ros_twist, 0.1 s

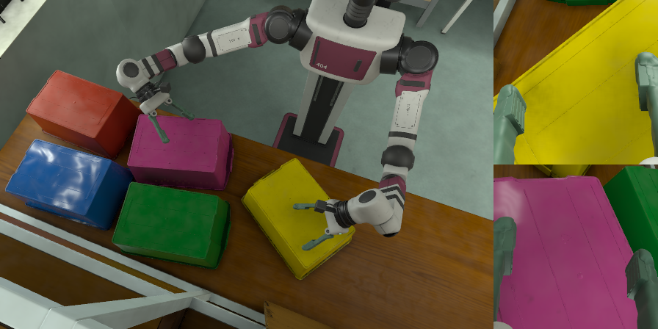R 477 -403 1093, 32 76 -56, 95 -27 17, 100. L 628 51 1070, 36 -63 -69, -87 -50 0, 100. Camera 819 -23 1953, -33 -15 -93, -36 93 -2

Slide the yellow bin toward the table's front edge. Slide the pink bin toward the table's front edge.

right_twist: {linear: {x: 0.122, y: -0.014, z: -0.054}, angular: {x: 0.34, y: 0.35, z: -0.57}}
right_gripper: {position: 0.100}
left_twist: {linear: {x: 0.000, y: 0.000, z: 0.000}, angular: {x: 0.00, y: 0.00, z: 0.00}}
left_gripper: {position: 0.100}
